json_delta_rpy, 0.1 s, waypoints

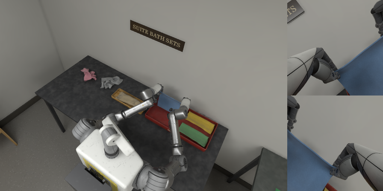R 819 -91 205, 50 8 -86, 85 14 50, 0, tips 17 40 135, 18 55 136, 7 48 68, -11 46 60. L 815 129 205, 50 -7 -86, -86 11 -50, 0, tips 17 -41 135, 17 -58 136, 7 -49 67, -11 -47 60. Base. Camera -189 -292 1433, 55 33 -77, 57 -82 6

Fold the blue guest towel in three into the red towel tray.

{"right": {"position": {"x": 13.4, "y": 0.0, "z": -6.0}, "rotation": {"roll": 0.1, "pitch": 0.0, "yaw": -0.8}, "thumb": {"thumb_x": 2.8, "thumb_y": 24.5, "thumb_z": -9.6}, "index": {"index_x": 4.8, "index_y": -23.8, "index_z": -10.5}, "middle": {"middle_x": 0.0, "middle_y": -1.2, "middle_z": 1.4}, "ring": {"ring_x": 0.0, "ring_y": -0.7, "ring_z": 0.4}}, "left": {"position": {"x": 13.4, "y": 0.1, "z": -6.2}, "thumb": {"thumb_x": 3.1, "thumb_y": -24.3, "thumb_z": -9.9}, "index": {"index_x": 4.6, "index_y": 24.0, "index_z": -10.5}, "middle": {"middle_x": 0.0, "middle_y": 0.0, "middle_z": 0.3}, "ring": {"ring_x": 0.0, "ring_y": 0.6, "ring_z": 0.4}}, "base": {"forward": 0.2, "left": -0.6, "turn_left": 0.0}}
